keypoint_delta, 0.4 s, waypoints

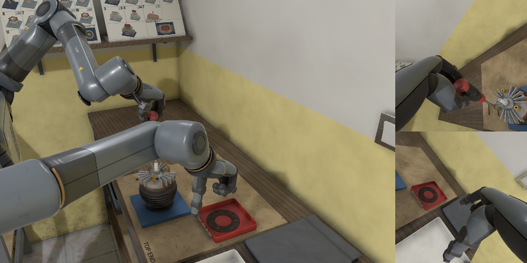R 28 455 598, -1 100 1, 68 0 73, 71, tips 17 -13 122, 29 105 124, 6 43 74, -13 40 66. L -145 373 884, -16 93 34, -63 17 -76, 20, tips 16 -28 123, 25 -67 125, 6 -60 123, -14 -43 57. Base. Camera 738, -1 43 90, 100 2 0

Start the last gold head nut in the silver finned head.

R499500501501499499501499499t500500500i500500500m500500500r500500500 L489496516518503500500508478t503486496i499513496m499502499r500500500 B500500500
